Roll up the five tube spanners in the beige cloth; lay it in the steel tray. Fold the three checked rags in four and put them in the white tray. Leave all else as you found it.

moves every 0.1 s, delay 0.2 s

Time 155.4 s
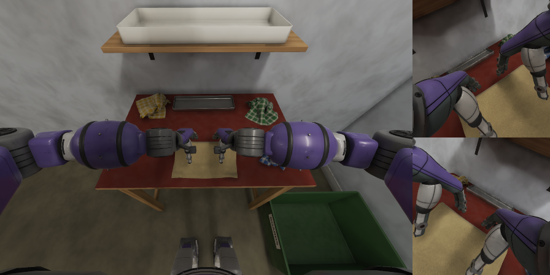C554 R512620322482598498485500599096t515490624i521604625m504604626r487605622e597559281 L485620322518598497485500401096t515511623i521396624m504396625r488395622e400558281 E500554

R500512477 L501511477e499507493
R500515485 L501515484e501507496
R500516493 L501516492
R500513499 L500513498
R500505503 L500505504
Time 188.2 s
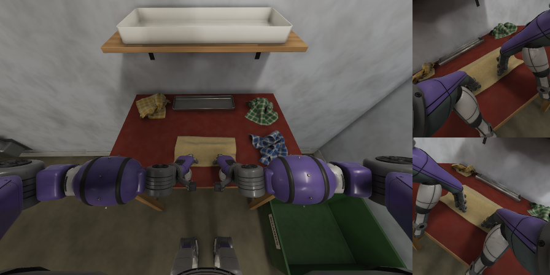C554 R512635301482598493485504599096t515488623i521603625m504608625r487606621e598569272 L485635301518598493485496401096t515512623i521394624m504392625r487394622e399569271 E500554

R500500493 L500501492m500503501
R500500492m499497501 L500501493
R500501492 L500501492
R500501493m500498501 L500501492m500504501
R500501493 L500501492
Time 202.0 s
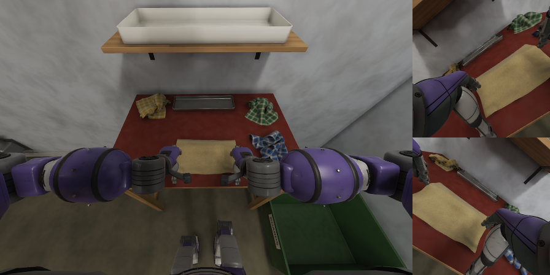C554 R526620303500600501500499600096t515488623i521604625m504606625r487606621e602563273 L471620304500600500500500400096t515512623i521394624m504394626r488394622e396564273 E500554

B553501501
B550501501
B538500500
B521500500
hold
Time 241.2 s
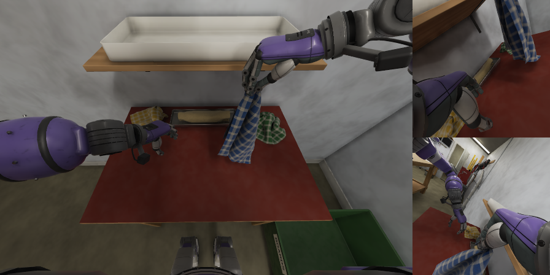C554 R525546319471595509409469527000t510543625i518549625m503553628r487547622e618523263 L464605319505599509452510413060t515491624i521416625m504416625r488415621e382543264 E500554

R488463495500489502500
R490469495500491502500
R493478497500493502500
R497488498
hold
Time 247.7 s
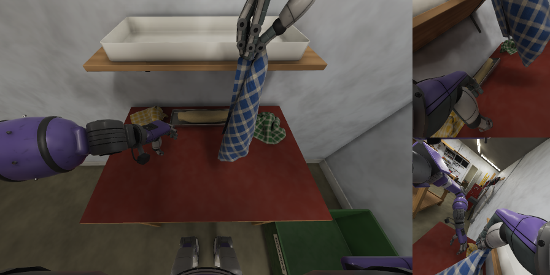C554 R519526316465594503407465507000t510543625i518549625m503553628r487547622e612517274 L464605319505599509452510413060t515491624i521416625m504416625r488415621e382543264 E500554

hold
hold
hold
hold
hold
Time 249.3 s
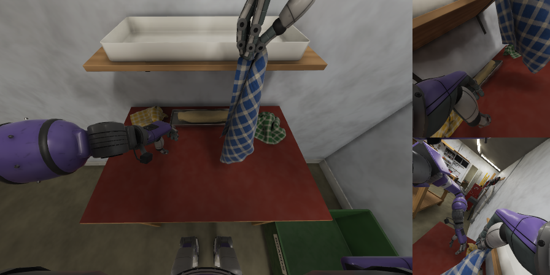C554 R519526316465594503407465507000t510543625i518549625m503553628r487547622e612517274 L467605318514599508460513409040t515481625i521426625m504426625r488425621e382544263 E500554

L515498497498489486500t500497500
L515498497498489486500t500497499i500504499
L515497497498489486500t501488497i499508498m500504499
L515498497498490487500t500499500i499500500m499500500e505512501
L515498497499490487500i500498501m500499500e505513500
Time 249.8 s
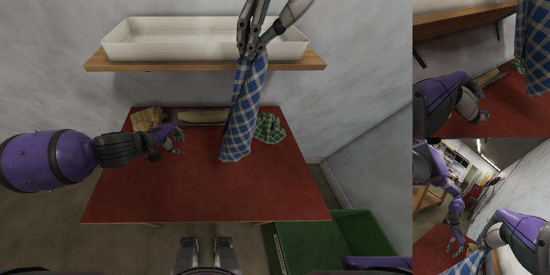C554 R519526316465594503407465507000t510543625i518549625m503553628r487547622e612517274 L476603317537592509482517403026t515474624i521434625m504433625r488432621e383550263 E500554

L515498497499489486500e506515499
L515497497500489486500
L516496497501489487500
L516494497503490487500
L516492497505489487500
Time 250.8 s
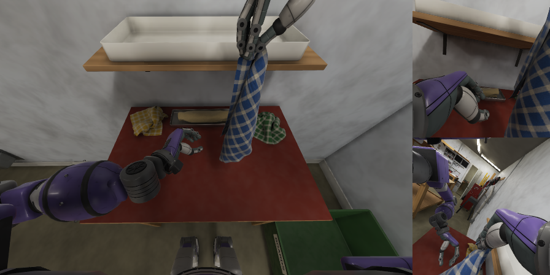C554 R519526316465594503407465507000t510543625i518549625m503553628r487547622e612517274 L493597315567565535528521406026t515474624i521433626m504432625r488432621e393571259 E500554

L516492497506489488500e526527493
L516492497506489488500e528526493
L516493497506489488500e529525492
L514495497505491490500
L510495498504494492500
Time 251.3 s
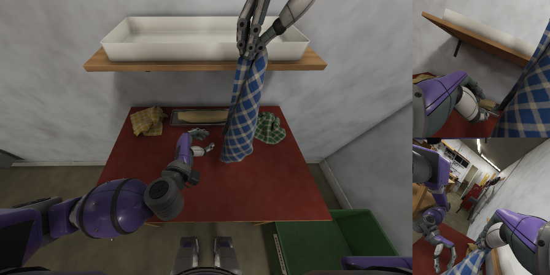C554 R519526316465594503407465507000t510543625i518549625m503553628r487547622e612517274 L501592314571545555551522417026t515474624i521433626m504432625r488432621e406585255 E500554

L505497499502497496500
hold
hold
hold
hold
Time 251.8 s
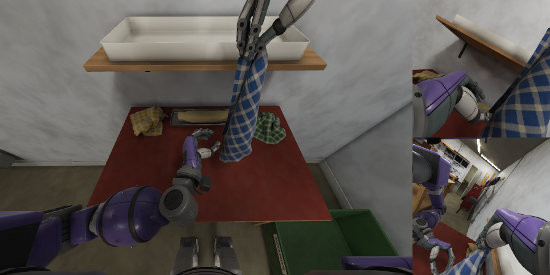C554 R519526316465594503407465507000t510543625i518549625m503553628r487547622e612517274 L505590314570536562559520422026t515474624i521433626m504432625r488432621e414592252 E500554

hold
hold
hold
hold
hold
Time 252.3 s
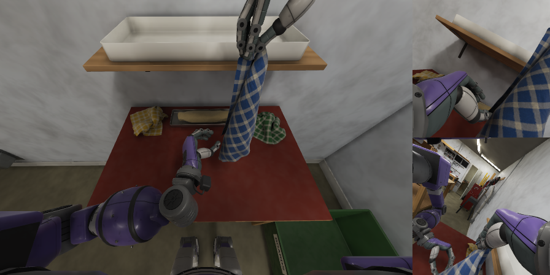C554 R519526316465594503407465507000t510543625i518549625m503553628r487547622e612517274 L505590314570536562559520422026t515474624i521433626m504432625r488432621e414592253 E500554

hold
hold
hold
hold
hold
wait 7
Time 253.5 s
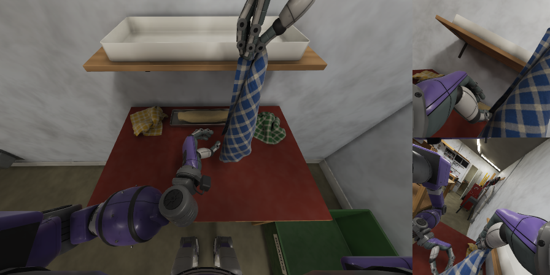C554 R519526316465594503407465507000t510543625i518549625m503553628r487547622e612517274 L505590314570536562559520422026t515474624i521433626m504432625r488432621e414592253 E500554

hold
hold
hold
hold
hold
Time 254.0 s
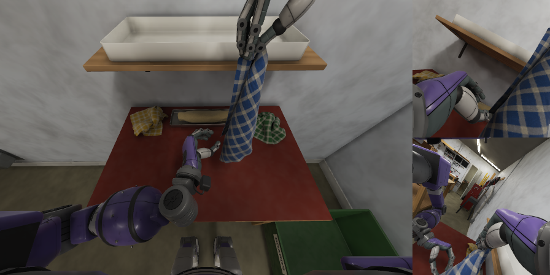C554 R519526316465594503407465507000t510543625i518549625m503553628r487547622e612517274 L505590314570536562559520422026t515474624i521433626m504432625r488432621e414592253 E500554

hold
hold
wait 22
L502501502
L504502505
L506502509
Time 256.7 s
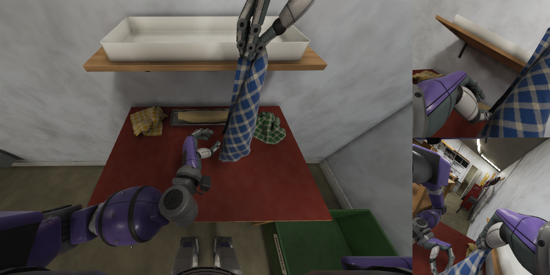C554 R519526316465594503407465507000t510543625i518549625m503553628r487547622e612517274 L505590314570536562559520422026t515474624i521433626m504432625r488432621e414592253 E500554

L508503511
L509504511
L509504511
L510504510
L510505510e510502508
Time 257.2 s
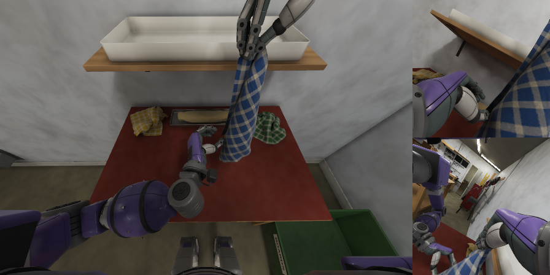C554 R519526316465594503407465507000t510543625i518549625m503553628r487547622e612517274 L509591319570536562559520422026t515474624i521433626m504432625r488432621e417593255 E500554

L508504508e508501507
L506503505e506500505
hold
hold
L500501500
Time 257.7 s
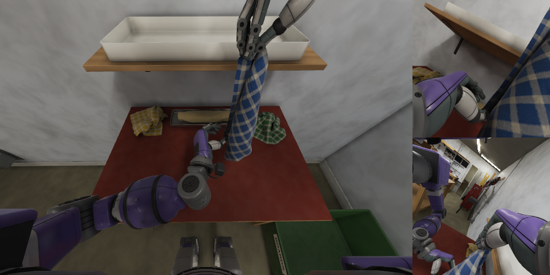C554 R519526316465594503407465507000t510543625i518549625m503553628r487547622e612517274 L513593323570536562559520422026t515474624i521433626m504432625r488432621e422594258 E500554

hold
hold
hold
hold
hold
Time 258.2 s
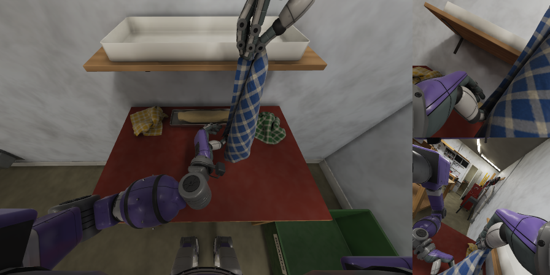C554 R519526316465594503407465507000t510543625i518549625m503553628r487547622e612517274 L513593323570536562559520422026t515474624i521433626m504432625r488432621e422594258 E500554

hold
hold
Lt500499500i500501500
Lt500495500i500506500m500505500r500504500
L501500500
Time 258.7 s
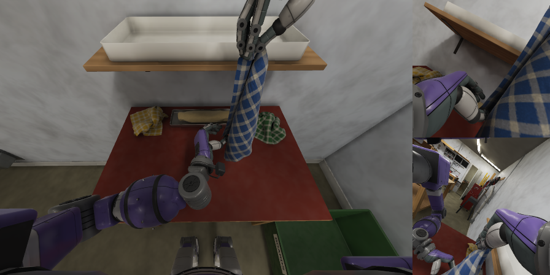C554 R519526316465594503407465507000t510543625i518549625m503553628r487547622e612517274 L513593323570536562559520422026t515474624i521433626m504432625r488432621e422594258 E500554

Lt500495500i500506500m500505500r500505500
L501500499t500496500i500506500m500505500r500505500
Lt500496500i500506500m500505500
Lt500496500i500506500m500505500r500505500
Lt500496500i500506500m500505500r500505500
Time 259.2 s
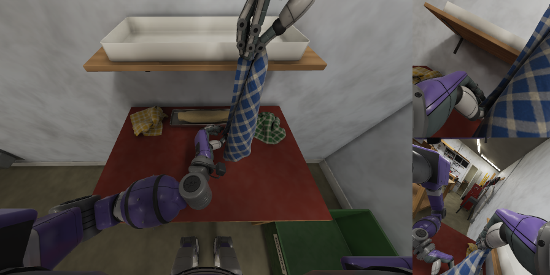C554 R519526316465594503407465507000t510543625i518549625m503553628r487547622e612517274 L513593323570536562559520422014t515468624i521440626m504438625r488438621e422594258 E500554

Lt500495500i500506499m500505500r500505500
Lt500495500i500507499m500505500r500505500
Lt500495500i500506499m500505500r500505500
Lt500494500m500506500r500505500
Lm500506499r500505500
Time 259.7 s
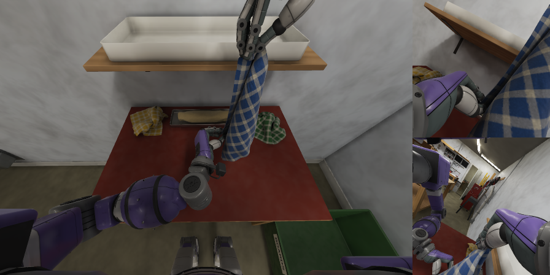C554 R519526316465594503407465507000t510543625i518549625m503553628r487547622e612517274 L513593323570536562559520422001t515463625i521448626m504445626r488445622e423594258 E500554

Lt500493498m500502499r500505500
Lt501483494i499509496m500504497
Lt502475490i498513494m500506496
Lt503471489i498515494m501508496
hold
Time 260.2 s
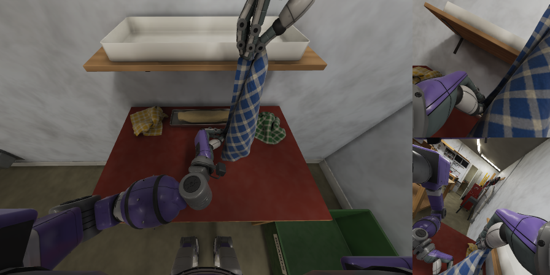C554 R519526316465594503407465507000t510543625i518549625m503553628r487547622e612517274 L513593323570536562559520422000t515464626i522451625m504449626r488452622e423594258 E500554

hold
hold
hold
hold
hold
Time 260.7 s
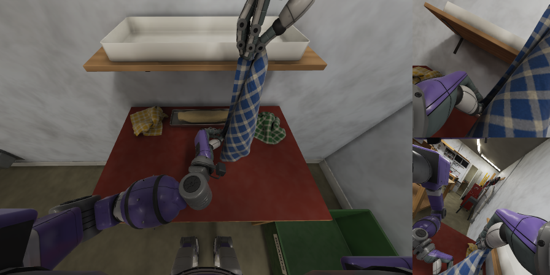C554 R519526316465594503407465507000t510543625i518549625m503553628r487547622e612517274 L513593323570536562559520422000t513463626i517449625m505451625r488453622e423594258 E500554

hold
hold
hold
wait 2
R500501500 L495498501498501501500
R500503500500501501500 L490495502496503503500
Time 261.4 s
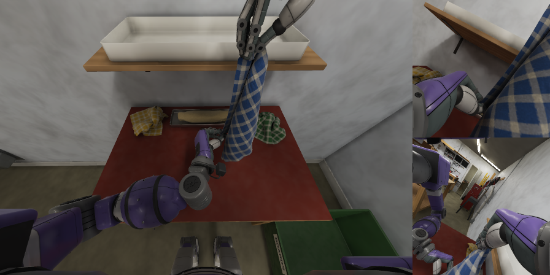C554 R519526316465594503407465507000t510543625i518549625m503553628r487547622e612517274 L513593323570536562559520422000t513463626i517449626m505451625r488453622e423594258 E500554

R500505499500501503500 L484491503493505505500
R500506499500501503500 L480489503491507507500
R501507499501501503500 L478487504491508508500
R501507499501502503500 L478488504491508508500e471472516
R500508499500502504500 L478488504490507508500e472469516
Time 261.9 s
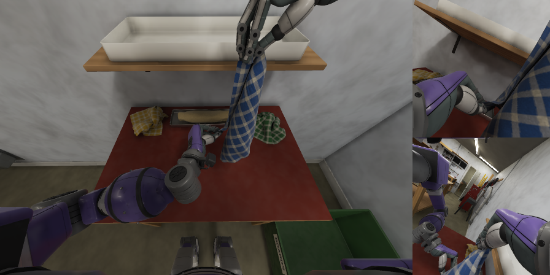C554 R519527316463593503408463508000t510543625i518549625m503553628r487547622e613519272 L509591323571544555554517417000t513463626i517449625m505451625r488453622e415589261 E500554

R500509499500502504500 L477488504490507508500e473468514
R500509499500501503500 L478488504490508508500e474467510
R500510499500501503500 L478489503490508508500e475466509
R500508499501502503500 L478486503491508508500
R501511499501502503500 L479488502491507508500
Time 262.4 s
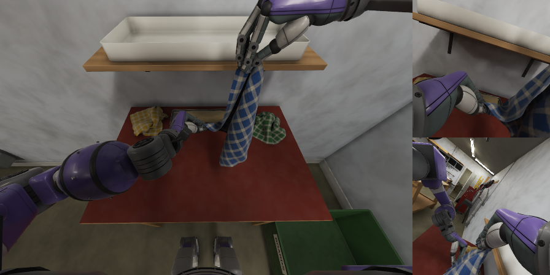C554 R519532315457590505410457511000t510543625i518549625m503553628r487547622e615522268 L496585325569563534538508408000t513463626i517449626m505452624r488453622e400573268 E500554

R500510499501501503500 L479485501492508509500
R500511499500501503500 L480485499494508510500
R500511499500501502500 L480484498495508511500
R500511499500501502500 L481484497495508511500
R500511499500501503500 L480483498495508512500
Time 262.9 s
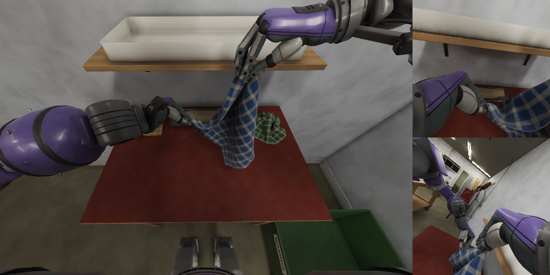C554 R519536315453588507413452513000t510543625i518549625m503553628r487547622e617525265 L485579325562576517526500403000t513463626i517449626m505452624r488453622e390556270 E500554

R500511499500502503500 L481483498496508512500
R500512499501502502500 L481483497496509511500
R500512498501501502500 L480483497495509511500
R500511498500501503500 L480484497495508511500
R501511499500502503500 L482484496496508511500
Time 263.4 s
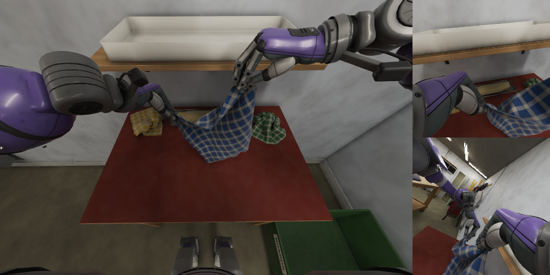C554 R518543315449585509416448515000t510543625i518549625m503553628r487547622e618528262 L473570323545589501511496401000t513463626i517449625m505452624r488453622e385544270 E500554

R501512499501502503500 L483484495496507512500
R500512499501501503500 L484485493497507512500
R500511499501501503500 L486486492498507512500
R500511499500501502500 L486487491498506513500e501485505
R500511499500502502500e502501495 L487487490498506513500
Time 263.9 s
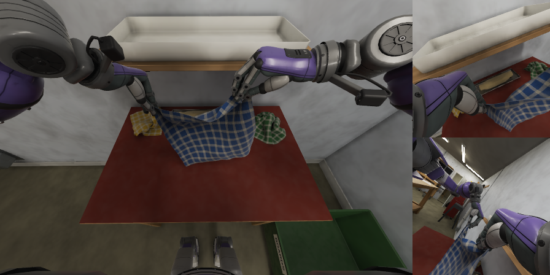C554 R518549314445582511419443516000t510542625i518548625m503553628r487547622e620531259 L463562320525596490498490401000t513463626i517449625m505452624r488453622e384536270 E500554

R500511499500502503500e502501494 L487487490498506513500
R501509499501501503500 L489489492499505511500
R501507499 L492493495499503508500
R500504500 L496497497
hold
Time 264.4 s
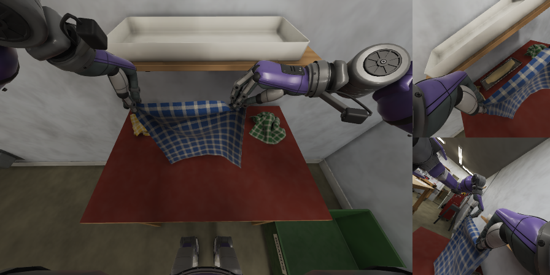C554 R518554314441580513422439518000t510542625i518548625m503553628r487547622e621533256 L455556315503599486491486401000t513463626i517449625m505452624r488453622e385530273 E500554

hold
hold
hold
hold
hold
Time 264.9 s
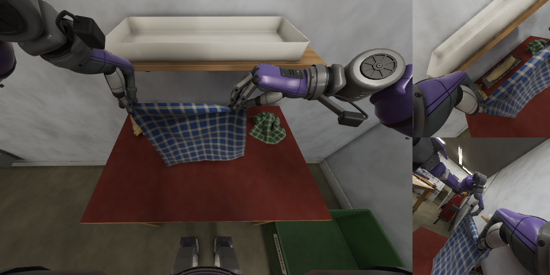C554 R518555314441579513423439518000t510542625i518548625m503553628r487547622e621533256 L454555315499599485490485402000t513463626i517449625m505452624r488453622e385529273 E500554

hold
hold
hold
hold
hold
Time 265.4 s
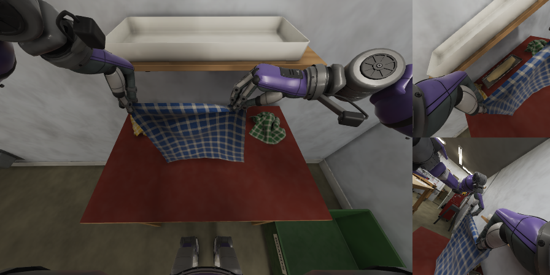C554 R518555314441579513422439518000t510542625i518548625m503553628r487547622e621533256 L454555315499599485490485402000t513463626i517449625m505452624r488453622e385529273 E500554

hold
hold
hold
hold
hold
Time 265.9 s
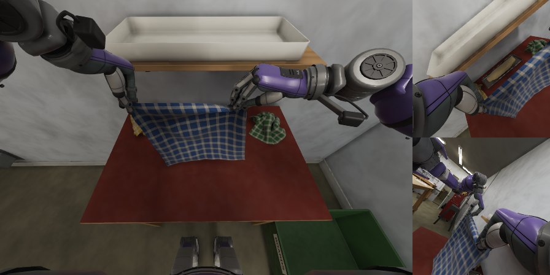C554 R518555314441579513422439518000t510542625i518548625m503553628r487547622e621533256 L454555315499599485490485402000t513463626i517449625m505452624r488453622e385529273 E500554

hold
hold
hold
hold
hold
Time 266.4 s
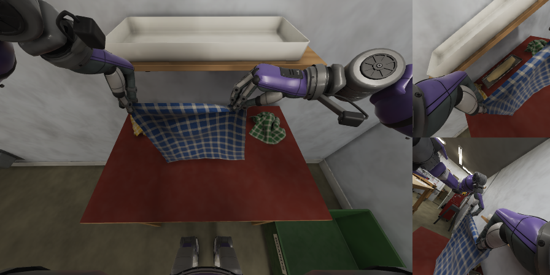C554 R518555314441579513422439518000t510542625i518548625m503553628r487547622e621533256 L454555315499599485490485402000t513463626i517449625m505452624r488453622e385529273 E500554

hold
hold
hold
hold
hold
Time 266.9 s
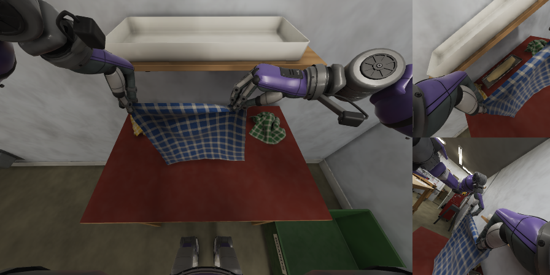C554 R518555314441579513422439518000t510542625i518548625m503553628r487547622e621533256 L454555315499599485490485402000t513463626i517449625m505452624r488453622e385529273 E500554

hold
hold
hold
B493500500
B480500500
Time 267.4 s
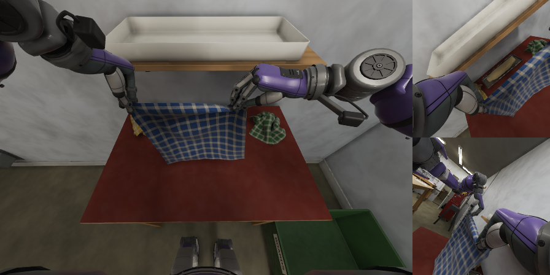C554 R518555314441579513422439518000t510542625i518548625m503553628r487547622e621533256 L454555315499599485490485402000t513463626i517449625m505452624r488453622e385529273 E500554

B464500500
B455499499
B456499499
B468500499
L500501505 B485500500
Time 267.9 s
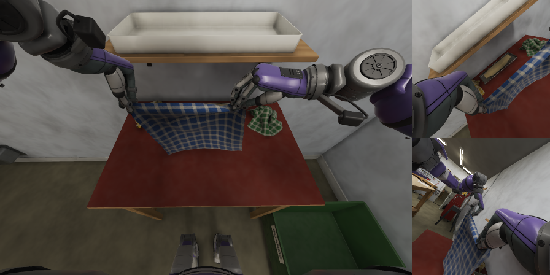C554 R518555314441580513422439518000t510542625i518548625m503553628r487547622e621533256 L454555315499599485490485402000t513463626i517449625m505452624r488453622e385529273 E500554

hold
hold
hold
hold
hold
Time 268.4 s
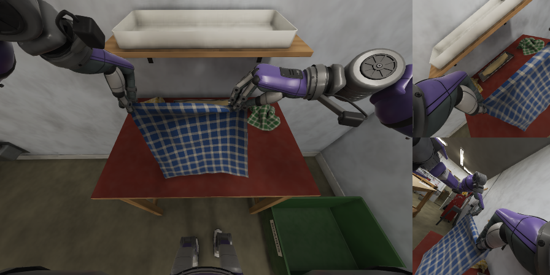C555 R518555314441580513423439518000t510542625i518548625m503553628r487547622e621533255 L454555314499599485490485402000t513463626i517449625m505452624r488453622e385529272 E500554

hold
hold
hold
hold
hold
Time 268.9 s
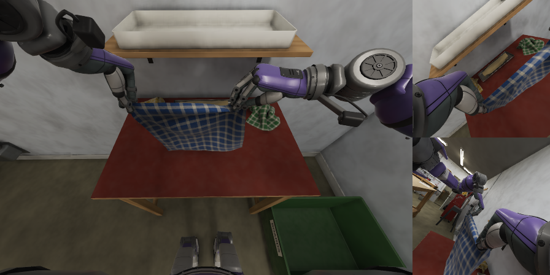C554 R518555314441580513422439518000t510542625i518548625m503553628r487547622e621533256 L454555315499599485490485402000t513463626i517449625m505452624r488453622e385529273 E500554

hold
R501502500500497501500 L500501500
R502503500500493502500 L499503499499499501500
R502505501500490504500 L498505499499498502500
R502506501500487505500 L498506499499498503500
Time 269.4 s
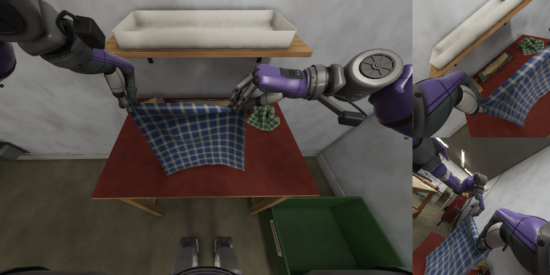C554 R518556313440579512423439515000t510542625i518548625m503553628r487547622e620533257 L454555314499599485490485402000t513463626i517449625m505452624r488453622e385529273 E500554

R503506501499485506500 L498506499499498503500
R503506500499485506500e490519514 L498506498499498503500
R503506500500485506500e488522515 L498506498499498503500
R503507500500485505500e487522516 L498506498498498503500
R503507501500485505500e485522517 L498506499498497503500
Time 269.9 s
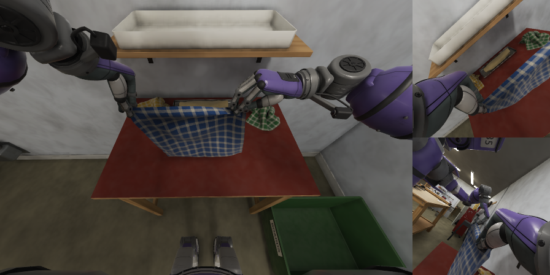C554 R519558313431573495427431497000t509542625i518548625m503553628r487547622e617541262 L453558314494598483495483402000t513463626i517449625m505452624r488453622e386530274 E500554

R503506501500485505500e483522516 L498506499499498503500
R502505501500488504500e485518513 L499504499499499502500
R501504500500491503500e488513510 L499504498499499502500
hold
hold
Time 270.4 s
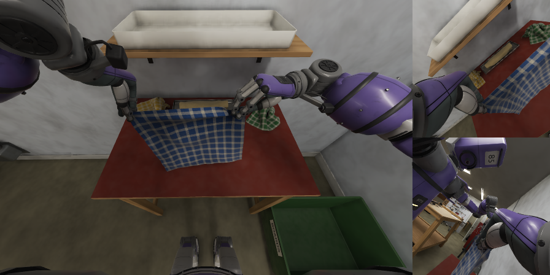C554 R521561313429566478437425480000t509542625i518547624m503553628r487547622e609551270 L452561313490598480499480402000t513463626i517449625m505452624r488453622e387530276 E500554

hold
hold
hold
hold
hold
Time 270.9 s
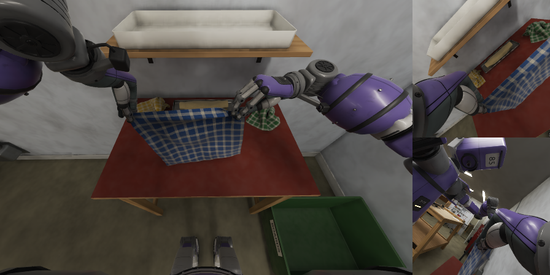C554 R521561313429566477437425479000t509542625i518547624m503553628r487547622e608553271 L452561313490598480500480402000t513463626i517449625m505452624r488453622e387530276 E500554

hold
hold
R502505502500501500500 L499503504501500500500
R503510504500502500500e499508497 L498507509502500500500
R504514509500504500500e496513497 L498512514503500500500
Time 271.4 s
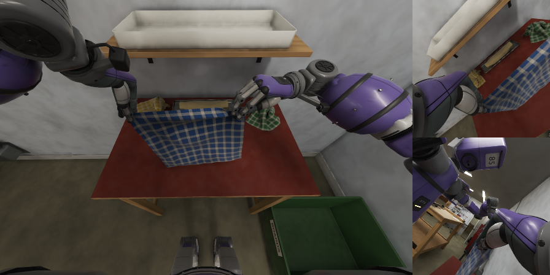C554 R521561313429566477437425479000t509542625i518547624m503553628r487547622e608553271 L452561313490598481499480402000t513463626i517449625m505452624r488453622e387530276 E500554

R503516513500505499500e494515498 L497514518504500500500
R503515517500505498500e491513502 L498514520505500500500
R501514520500504498500 L498514522505500500500
R501511522500504498500 L499512523505500500500
R501511523501505498500 L499512523505500500500
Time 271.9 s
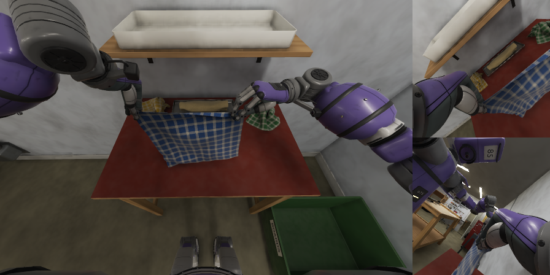C554 R522569319428567482435426484000t509542625i518547624m504554628r487547622e606559271 L451567321490599487500487401000t513463626i517449625m505452624r488453622e387533276 E500554

R501511522501505498500 L499512523505500500500
R501512522501505498500 L499512522505500500500
R501512522500506497500 L499512522505500500500
R501513522500506497500 L499513523506500500500
R501513522501506498500 L499514522506499500500
